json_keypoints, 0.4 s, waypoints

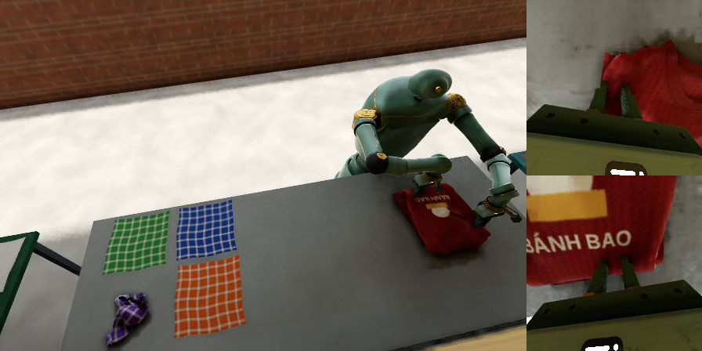R 440 -52 875, 0 0 -100, 2 -100 0, 25. L 661 115 864, 17 2 -98, 2 -100 -1, 25. Base. Camera 999 -917 1955, -61 10 -78, 21 98 -4
{"right": {"points": [439.7, -51.7, 995.3, 439.3, -29.7, 875.3, 440.3, -74.2, 875.4]}, "left": {"points": [639.6, 113.2, 982.2, 661.0, 92.6, 863.8, 660.1, 137.7, 864.4]}, "base": [0.0, 0.0, 0.000]}

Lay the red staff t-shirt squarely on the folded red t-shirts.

{"right": {"points": [440.1, -52.4, 988.5, 439.9, -30.3, 868.5, 440.9, -74.8, 868.5]}, "left": {"points": [639.6, 113.2, 981.9, 660.9, 92.8, 863.4, 660.1, 137.8, 864.0]}}
